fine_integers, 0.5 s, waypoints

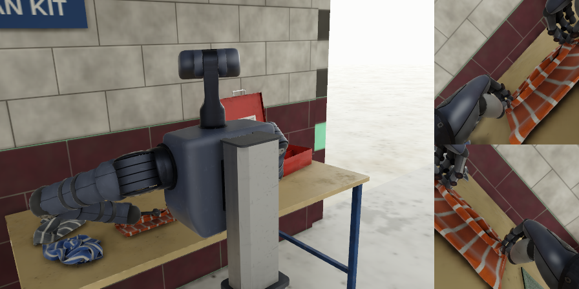R 574 -114 34, 52 -2 -85, 83 23 50, 0, tips 16 44 122, 19 59 126, 4 56 125, -12 51 122, -28 53 109. L 575 96 35, 52 -1 -85, -82 27 -51, 0, tips 16 -49 121, 23 -56 126, 4 -54 125, -12 -49 122, -27 -50 109. Base. Camera -733 539 697, 79 -56 -25, -58 -81 -4
57398,-11415,3450,16595,20842,4463,0,1637,4400,12222,1905,5881,12599,391,5581,12496,-1233,5051,12165,-2752,5265,10894,57480,9571,3526,-16156,21279,-4679,0,1580,-4913,12056,2317,-5628,12594,392,-5395,12489,-1204,-4894,12202,-2750,-5040,10924,0,0,0

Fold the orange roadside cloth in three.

57184,-11420,3334,16976,21320,3983,1334,1542,2994,12322,2123,6578,12496,385,6545,12499,-1245,6762,12229,-2865,6975,10958,57348,9602,3437,-16493,21743,-4140,1346,1518,-3002,12350,2142,-6530,12540,387,-6748,12531,-1264,-6611,12249,-2916,-6764,10989,-1,0,-5
